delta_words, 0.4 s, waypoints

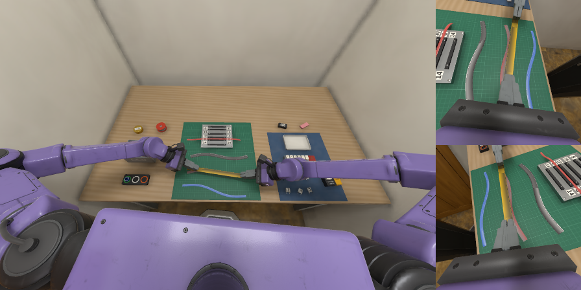R 116 621 206, -72 68 12, 16 0 99, 1. L -104 621 243, 71 69 -12, -17 0 -99, 0. Base. Head 5 60. Camera 682, 0 86 50, 100 0 0

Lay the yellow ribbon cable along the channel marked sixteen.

R left 6 up 5 away 174 tipnear 1 ccw 7 tipright 3 open 3 L left 8 up 3 away 149 ccw 7 tipleft 3 open 4 B500500500 E500500
